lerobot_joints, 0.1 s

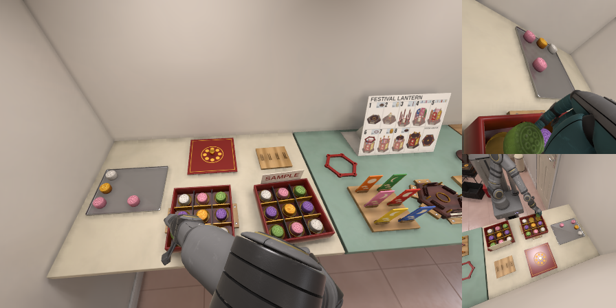R joints -114 22 -54 138 -17 -5 45, 266 318 86, 0 0 -100, 77 64 0, 24, tips 13 14 104, 13 63 105, 5 37 54. Torso joints 580. Base. Head -5 48. Camera 18 153 732, 67 -6 -74, -8 -100 0
{"j1.pos": -113.7, "j2.pos": 21.6, "j3.pos": -54.2, "j4.pos": 137.6, "j5.pos": -17.2, "j6.pos": -4.8, "j7.pos": 44.9, "grip.pos": 30, "thumb_x.pos": 13.1, "thumb_y.pos": 13.5, "thumb_z.pos": 104.5, "index_x.pos": 13.1, "index_y.pos": 63.1, "index_z.pos": 105.4, "middle_x.pos": 5.0, "middle_y.pos": 37.3, "middle_z.pos": 53.7, "t1.pos": 580.4, "forward.pos": 0.0, "left.pos": 0.0, "turn_left.pos": 0.0, "pan.pos": -4.6, "tilt.pos": 47.6}

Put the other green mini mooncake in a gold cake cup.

{"j1.pos": -109.4, "j2.pos": 26.9, "j3.pos": -49.6, "j4.pos": 137.3, "j5.pos": -15.9, "j6.pos": -9.1, "j7.pos": 46.8, "grip.pos": 11, "thumb_x.pos": 13.8, "thumb_y.pos": 21.3, "thumb_z.pos": 103.5, "index_x.pos": 13.6, "index_y.pos": 55.8, "index_z.pos": 104.3, "middle_x.pos": 5.0, "middle_y.pos": 36.9, "middle_z.pos": 53.9, "t1.pos": 580.4, "forward.pos": -0.1, "left.pos": -0.2, "turn_left.pos": 0.0, "pan.pos": -4.7, "tilt.pos": 47.6}
